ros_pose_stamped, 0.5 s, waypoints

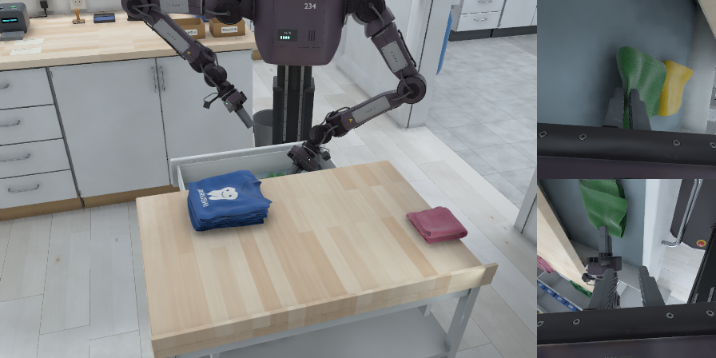R 134 -161 859, 32 60 -73, -79 -26 -56, 30. L 270 -16 706, 54 -55 -64, 21 -65 73, 7. Base. Camera 1731 -52 1713, -82 -2 -56, -3 100 2
right_pose: {position: {x: 0.1344, y: -0.1608, z: 0.8587}, orientation: {x: -0.793, y: 0.488, z: 0.020, w: 0.365}}
right_gripper: {position: 0.0296}
left_pose: {position: {x: 0.2704, y: -0.0163, z: 0.7059}, orientation: {x: 0.881, y: 0.211, z: 0.218, w: 0.364}}
left_gripper: {position: 0.0066}
base: {forward: 0.0000, left: 0.0000, turn_left: 0.000}

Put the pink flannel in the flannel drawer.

right_pose: {position: {x: 0.1346, y: -0.1610, z: 0.8587}, orientation: {x: -0.793, y: 0.488, z: 0.020, w: 0.365}}
left_pose: {position: {x: 0.2730, y: -0.0225, z: 0.7147}, orientation: {x: 0.881, y: 0.211, z: 0.218, w: 0.362}}
left_gripper: {position: 0.0336}
base: {forward: 0.0001, left: 0.0000, turn_left: 0.000}
